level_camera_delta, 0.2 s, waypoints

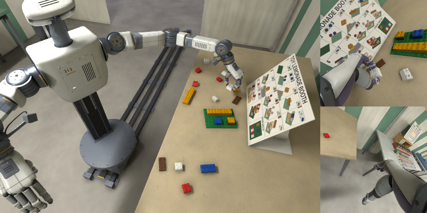R -370 565 189, 0 100 0, 64 0 -77, 96, tips 15 -12 123, 21 106 124, 4 106 125, -13 107 122, -28 104 102. L 375 765 794, 0 100 -1, -71 0 70, 26, tips 15 -26 124, 23 -67 126, 6 -67 125, -10 -43 56, -22 -42 51. Base. Camera 838, -3 76 65, 100 3 0

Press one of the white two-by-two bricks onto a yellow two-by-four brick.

R500500500 L493497470500520500486t503471490i498516495m499514494r500500500l500500500 B500500500
